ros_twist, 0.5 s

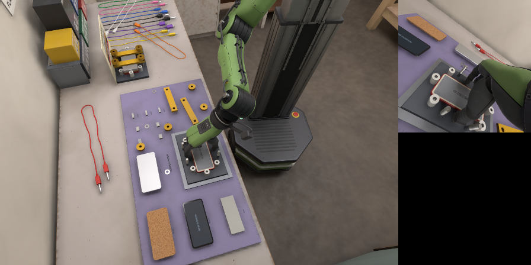R 463 -500 36, 3 0 -100, 19 -98 0, 49, tips 15 3 124, 15 91 125, 7 43 73, -10 40 64. Base. Camera 799 -532 728, -51 4 -86, 7 100 1

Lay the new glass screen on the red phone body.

twist: {linear: {x: -0.002, y: -0.002, z: 0.035}, angular: {x: -0.01, y: 0.01, z: -0.06}}
gripper: {position: 0.049}
thumb: {thumb_x: 0.000, thumb_y: 0.000, thumb_z: 0.000}
index: {index_x: 0.000, index_y: 0.000, index_z: 0.000}
middle: {middle_x: 0.000, middle_y: 0.000, middle_z: 0.000}
ring: {ring_x: 0.000, ring_y: -0.001, ring_z: 0.002}
cmd_vel: {linear: {x: 0.000, y: 0.000}, angular: {z: 0.000}}
